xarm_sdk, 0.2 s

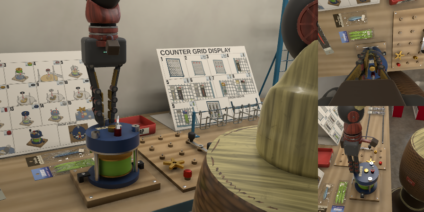R 468 -149 154, 0 0 -100, -68 -73 0, 15. Camera 84 472 385, 36 -89 -28, -93 -38 2
arm.set_servo_cartesian([467.7, -148.8, 153.6, -179.9, 0.1, -43.1])
arm.set_gripper_position(94)

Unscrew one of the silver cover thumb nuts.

arm.set_servo_cartesian([467.6, -149.0, 154.0, -179.9, -0.2, -13.1])
arm.set_gripper_position(57)
